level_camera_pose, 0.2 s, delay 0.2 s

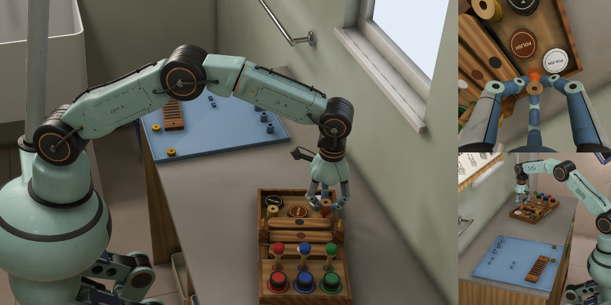R 236 1118 1240, -1 100 0, 88 1 48, 21, tips 0 -18 146, 16 10 146, -16 9 146. Base. Camera 1189, 0 61 79, 100 0 0
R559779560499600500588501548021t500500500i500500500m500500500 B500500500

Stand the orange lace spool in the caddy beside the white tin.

R559782560499600500588501548006t500508497i492494496m509494495
